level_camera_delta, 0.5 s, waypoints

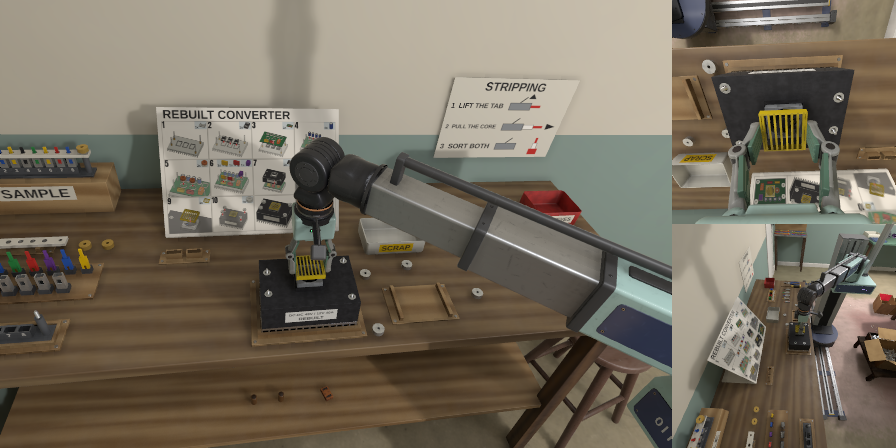R 6 621 610, 0 100 0, -99 0 -16, 54. Base. Camera 753, 6 64 76, 100 -9 0

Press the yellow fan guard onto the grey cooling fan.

R500514498500500500490 B501500500
